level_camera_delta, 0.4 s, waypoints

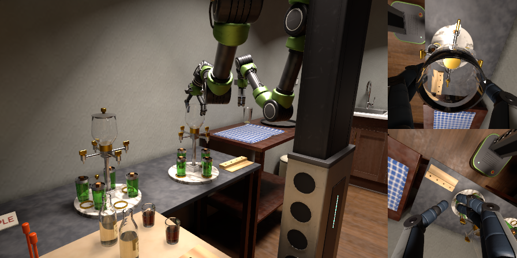R 272 202 1485, 0 100 0, -17 0 -99, 15, tips 0 -16 145, 12 16 147, -12 15 147. L 10 241 1415, -1 100 0, -75 0 66, 90, tips 0 52 145, 12 -54 147, -12 -54 147. Base. Camera 608, 0 23 97, 100 -2 0

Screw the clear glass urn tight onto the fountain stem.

R500500500500500500499t500500500i500499500m500500500 L500500500500547500485t500463494i500533497m500532498 B500500500
